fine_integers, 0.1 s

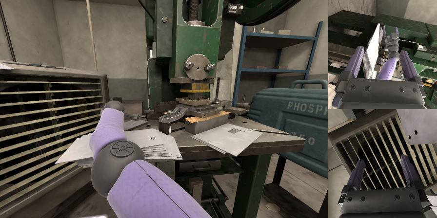R 695 -306 70, 89 -32 -33, -23 30 -92, 68. L 544 11 83, 62 -76 -21, 13 -16 98, 68. Head -52 12. Camera 191 -73 210, 60 -77 -21, -78 -62 1
69471,-30598,6993,-10133,18147,-11162,6752,54387,1104,8251,17057,6065,4920,6800,-9021,2101

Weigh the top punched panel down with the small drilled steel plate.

69484,-30585,6940,-10133,18144,-11177,6752,54376,1109,8253,17061,6064,4911,6800,-9013,2119
